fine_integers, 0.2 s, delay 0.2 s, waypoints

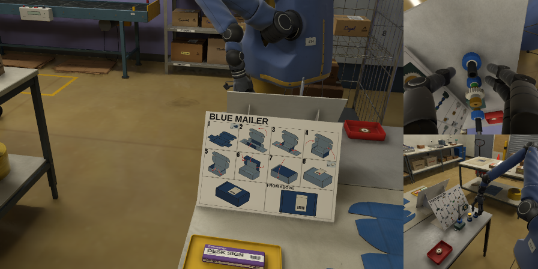R 346 -635 817, 26 18 -95, -42 90 6, 66, tips 0 -45 177, 15 44 178, -15 43 178. Base. Camera 1492 -1712 1529, -72 52 -47, 57 82 2
34559,-63505,81652,-6068,27770,1782,6572,0,-4480,17682,1517,4362,17797,-1517,4323,17789,0,0,0

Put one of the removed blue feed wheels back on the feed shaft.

34487,-63456,78401,-6055,27786,1750,3445,0,-3103,17640,1517,3027,17807,-1517,3111,17789,-3,0,-1
